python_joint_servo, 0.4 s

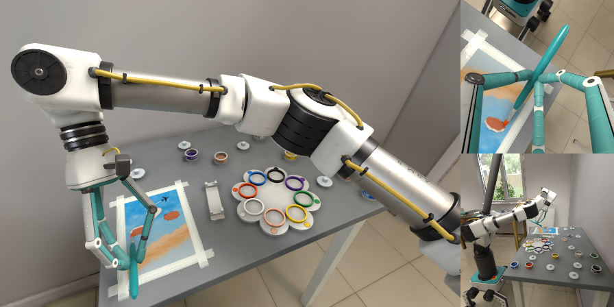R joints 130 -15 -77 66 131 -107 -3, 478 258 61, -50 -4 -86, -10 99 1, 6, tips 0 -13 198, 4 6 197, -5 6 197. Torso joints 74. Base. Camera 244 174 441, 72 -31 -62, -39 -92 1
arm.servo_j([2.275, -0.264, -1.341, 1.155, 2.286, -1.875, -0.053])
arm.gripper.move(0.006)
arm.move_thumb(0.000, -0.013, 0.198)
arm.move_index(0.004, 0.006, 0.197)
arm.move_middle(-0.005, 0.006, 0.197)
torso.move(0.074)
base.move(0.000, 0.000, 0.000)

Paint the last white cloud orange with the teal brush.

arm.servo_j([2.273, -0.268, -1.341, 1.127, 2.277, -1.890, -0.074])
arm.gripper.move(0.000)
arm.move_thumb(0.000, 0.002, 0.194)
arm.move_index(-0.008, -0.004, 0.190)
arm.move_middle(0.008, -0.004, 0.190)
